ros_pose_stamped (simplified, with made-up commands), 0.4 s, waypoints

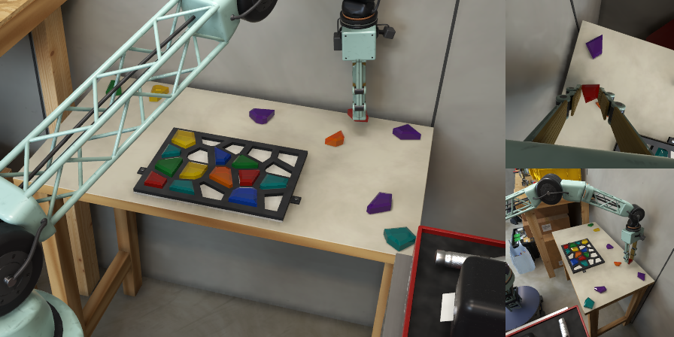R 1028 -431 932, 3 -11 -99, -99 -16 -2, 44. Camera -609 -572 1935, 77 20 -60, 27 -96 2
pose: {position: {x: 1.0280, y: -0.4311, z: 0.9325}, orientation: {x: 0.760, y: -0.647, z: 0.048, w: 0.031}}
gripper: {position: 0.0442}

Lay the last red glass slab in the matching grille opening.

pose: {position: {x: 0.9837, y: -0.3600, z: 0.9382}, orientation: {x: 0.549, y: -0.834, z: 0.028, w: 0.045}}
gripper: {position: 0.0311}
